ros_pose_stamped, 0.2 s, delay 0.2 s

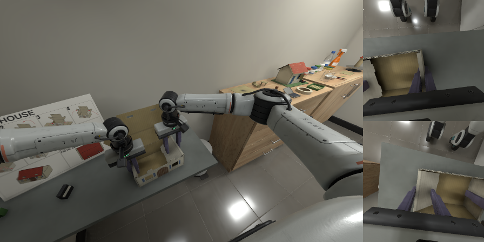R 508 -123 63, 1 0 -100, -15 99 0, 49. L 478 65 21, 0 0 -100, -15 99 0, 9. Base. Camera 148 -30 540, 72 -28 -64, -36 -93 0
right_pose: {position: {x: 0.5078, y: -0.1232, z: 0.0631}, orientation: {x: -0.076, y: 0.997, z: -0.002, w: 0.003}}
right_gripper: {position: 0.0485}
left_pose: {position: {x: 0.4781, y: 0.0650, z: 0.0206}, orientation: {x: -0.075, y: 0.997, z: 0.002, w: 0.001}}
left_gripper: {position: 0.0092}
base: {forward: 0.0000, left: 0.0000, turn_left: 0.000}

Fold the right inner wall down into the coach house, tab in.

right_pose: {position: {x: 0.5080, y: -0.1255, z: 0.0501}, orientation: {x: -0.076, y: 0.997, z: -0.001, w: 0.002}}
right_gripper: {position: 0.0486}
left_pose: {position: {x: 0.4779, y: 0.0649, z: 0.0137}, orientation: {x: -0.075, y: 0.997, z: 0.003, w: -0.001}}
left_gripper: {position: 0.0073}
base: {forward: -0.0001, left: 0.0000, turn_left: 0.000}
